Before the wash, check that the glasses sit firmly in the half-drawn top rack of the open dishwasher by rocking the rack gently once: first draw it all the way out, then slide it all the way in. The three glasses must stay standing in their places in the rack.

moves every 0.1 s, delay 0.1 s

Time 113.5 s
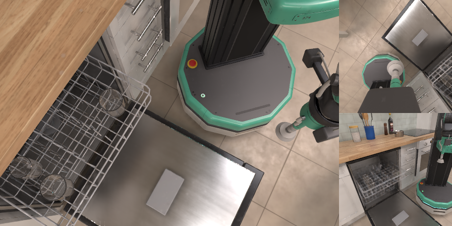C573 R565653289500600500403500474040e579546357

hold
R493502500500500501500
R483505500500500502500
R471508501499500504500
R462511501499500506500
R455515501499500506500
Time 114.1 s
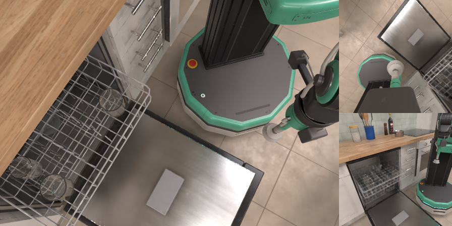C573 R556655289496600500404496474040e577546356

R451517501498500507500
R449518501498500508500
R449518501499500508500
R449519501499500508500
R450520501498500508500
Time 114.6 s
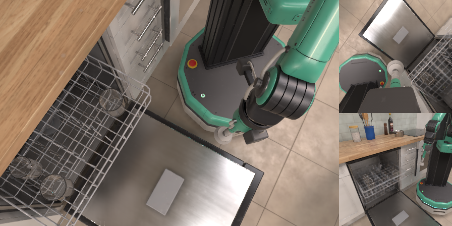C573 R530665289484599498405484474040e569551350

R450521501498500508500
R451522501498500507500
R451523501499500507500
R452522501499500508500
R452523501498500508500
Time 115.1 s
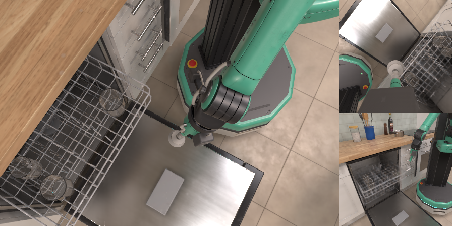C573 R503677290472596495407472474040e558559344

R452524501498500508500
R453524501498500508500
R453524501498500509500
R453525501498500509500
R454526500498500508500
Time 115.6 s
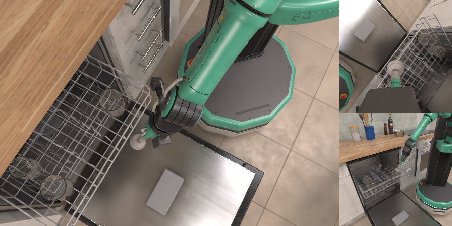C573 R477690290459591493412459475040e545573339

R455528500499500507500
R455528501499500506500
R457528501499500504500
R461526501
R468523501
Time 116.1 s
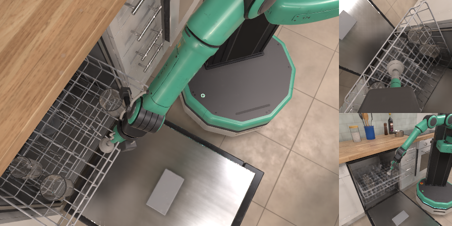C573 R453706290452587491416451476040e533592337

R476517500
R486510500
R495503500
hold
hold
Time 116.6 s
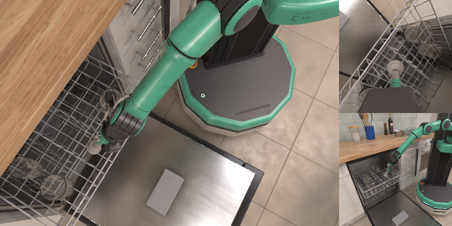C573 R444713290451587491416451476040e527605337

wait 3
R501498500
hold
hold
R501500501
R502508501
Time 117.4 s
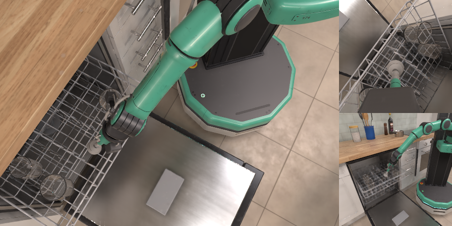C573 R445712290451587491417450476040e527605337

R504516501
R504524501
R502527500
R503530500
R504527497
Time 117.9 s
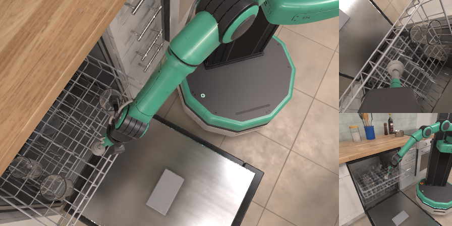C573 R446722291451587491416451476040e526612336

R508518495
R513510493
R517502490
R521500489
R526500486
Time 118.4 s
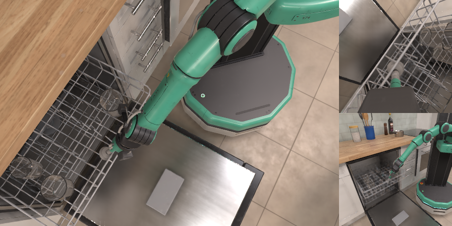C573 R450731288451587491417450476040e529619334

R529500484
R530500484
R529499484
R529499484
R529499484
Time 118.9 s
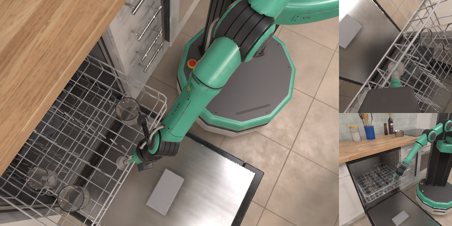C573 R465731279451587491417450476040e536617329

R529499484
R529499484
R529499483
R528499484
R525499486
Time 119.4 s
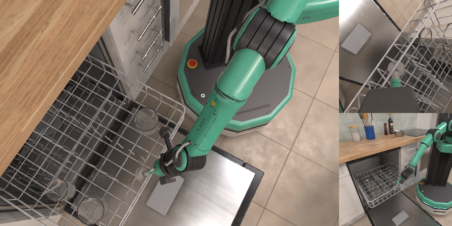C573 R481731271451587491417450476040e545615324

R521499488
R516499491
R512500493
R509500496
R507499497
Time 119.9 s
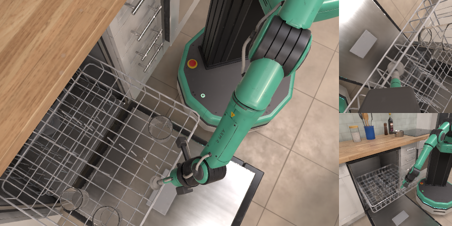C573 R491731264451587491417450476040e551616321

R504499498
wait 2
R500499501
hold
R502499500
R504499499
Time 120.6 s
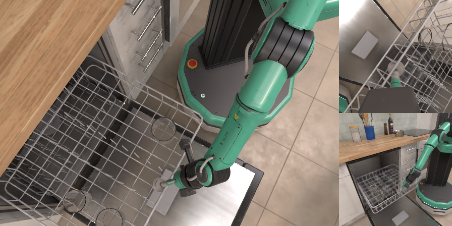C573 R493731263451587491417450476040e552616320

R506499497
R500500501
hold
R499499501
hold
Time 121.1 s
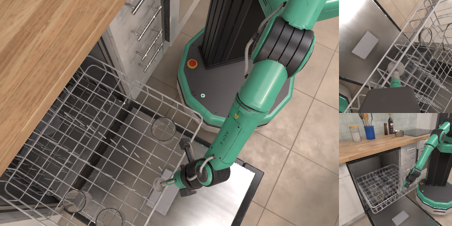C573 R493731264451587491417450476040e552615320

R500499500
hold
R499498501
R493493505
R488485508
R491474509499500502500
R500467506499500504500
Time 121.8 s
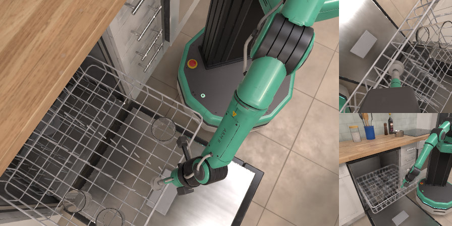C573 R490728265451587491417450476040e550613321

R513467501499500506500
R524475498499500507500
R532488496498500508500
R534502494498500508500
R532514495498500508500
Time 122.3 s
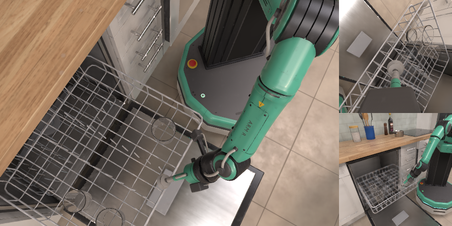C573 R498715265442580488423441477040e559602323

R525523497498500508500
R514530501498500508500
R502530505498500508500
R492520509498500506500
R485509510498499503500
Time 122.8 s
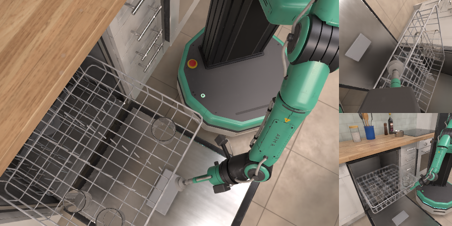C573 R508727265430570486433429480040e568616321

R479502512499499502500
R475500516
R471500518500500501500
R467500519499501502500
R465499520499501502500
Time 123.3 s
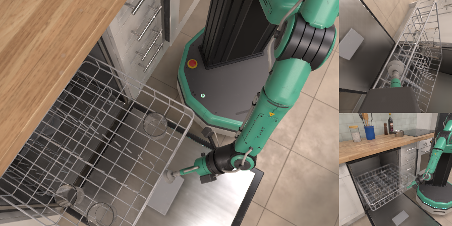C573 R497730271428567484436426480040e563619325

R465499521500500502500
R464499522500500502500
R465500521499500502500
R465499521499500502500
R465499521500500502500
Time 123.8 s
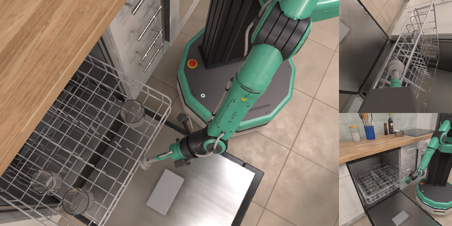C573 R479730282425564484438423481040e553621332

R465499521500500502500
R465499521499500502500
R465499521499501502500
R465499521500501503500
R465499521500500503500
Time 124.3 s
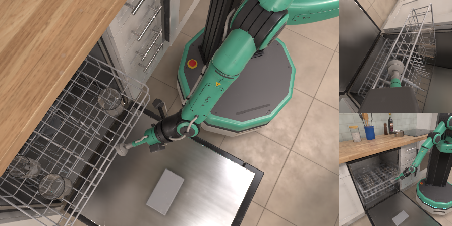C573 R460730293423562483441421482040e545624340

R465499521499500502500
R465499520499500502500
R465499520
R466499521500500502500
R466498521499500503500
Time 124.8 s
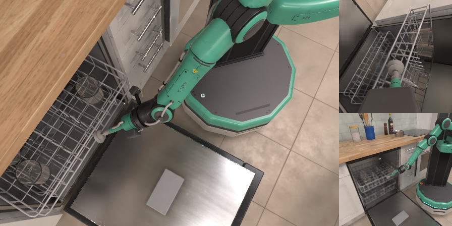C573 R441730303421559483444419482040e537630348

R466499521
R467499520500500502500
R470498518
R474499515
R479499512
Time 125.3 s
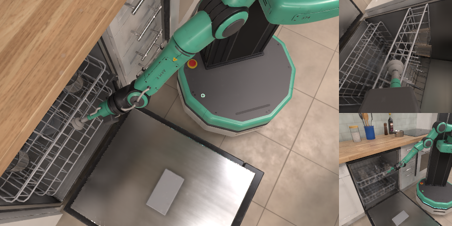C573 R423730314419556482447417482040e530638355

R485499510
R490499507
R492498504
R493499504
R494498504e491493498
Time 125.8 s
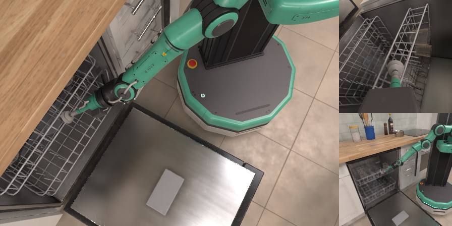C573 R415730318419556482447417482040e526642358

R496498503
hold
hold
R507496498
R518495492
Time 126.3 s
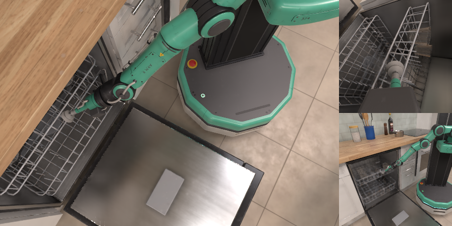C573 R414730319419556482447417482040e524641357

R532494485
R542493483
R548490484
R549488486
R549486488
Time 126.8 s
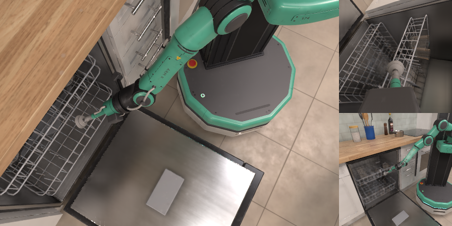C573 R431727313419556482447417483040e532630353

R545486490
R537487493
R527490496
R514495498e505489496
Re500495496
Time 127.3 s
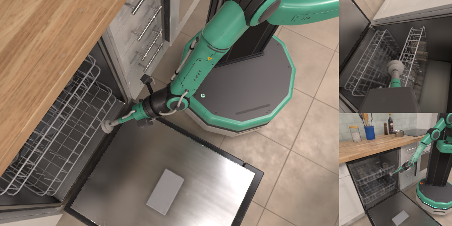C573 R452720308419556482447417483040e543617350

hold
hold
R500498500
hold
hold
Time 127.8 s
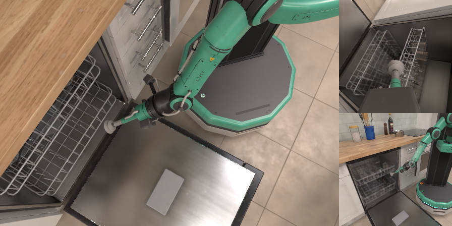C573 R453720308419556482447417483040e542616349

hold
hold
hold
hold
hold
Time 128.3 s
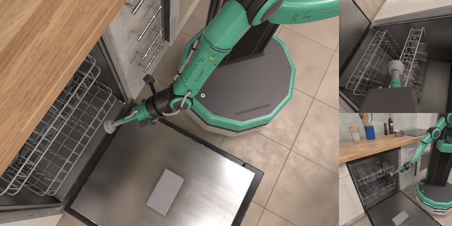C573 R453720308419556482447417483040e542616349

hold
hold
hold
hold
hold
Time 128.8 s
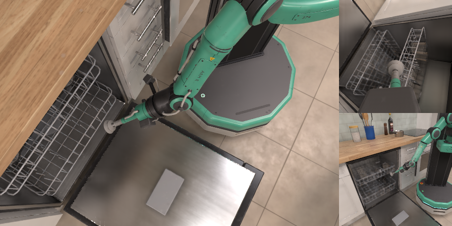C573 R453720308419556482447417483040e542616349

done
